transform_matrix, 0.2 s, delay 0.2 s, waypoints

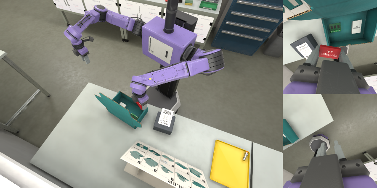R 516 -340 245, 0 -2 -100, 0 -100 2, 30. L 506 151 196, 0 1 -100, -23 -97 -1, 64. Base. Camera 783 423 958, -37 -35 -86, -66 75 -2
right matrix: 1.000 -0.004 0.003 0.516 -0.004 -1.000 -0.016 -0.340 0.003 0.016 -1.000 0.245; gripper: 0.030
left matrix: 0.973 -0.229 -0.002 0.506 -0.229 -0.973 0.009 0.151 -0.004 -0.008 -1.000 0.196; gripper: 0.064
base: 0.000 0.000 0.000

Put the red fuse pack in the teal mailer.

right matrix: 1.000 -0.006 0.007 0.516 -0.006 -1.000 -0.017 -0.339 0.007 0.017 -1.000 0.245
left matrix: 0.996 0.091 0.001 0.504 0.091 -0.996 -0.001 0.100 0.001 0.001 -1.000 0.120; gripper: 0.056
base: -0.001 0.000 0.000
